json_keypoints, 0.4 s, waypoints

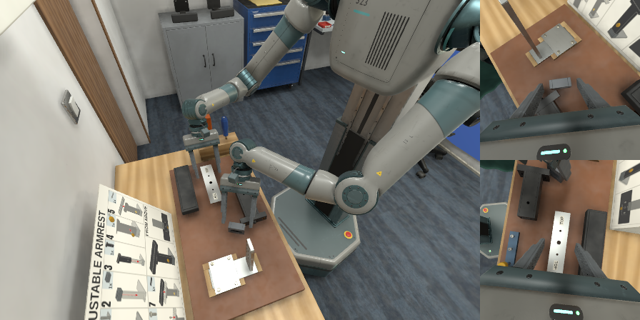R 561 -224 92, 10 34 -93, 96 -27 0, 78. L 577 12 66, 35 36 -86, 72 -70 -1, 86. Base. Camera 782 343 809, -37 -56 -74, -83 56 -1
{"right": {"points": [548.9, -265.5, 204.1, 513.4, -211.2, 91.9, 607.9, -237.8, 92.0]}, "left": {"points": [534.9, -32.1, 170.0, 614.4, -25.3, 66.0, 538.7, 48.6, 66.7]}, "base": [0.0, 0.0, 0.000]}

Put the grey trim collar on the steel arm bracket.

{"right": {"points": [548.7, -266.4, 203.8, 513.4, -211.0, 92.0, 607.9, -237.8, 92.0]}, "left": {"points": [542.2, -23.7, 143.9, 622.2, -17.5, 40.2, 546.6, 56.5, 40.2]}, "base": [-0.2, 0.0, -0.001]}
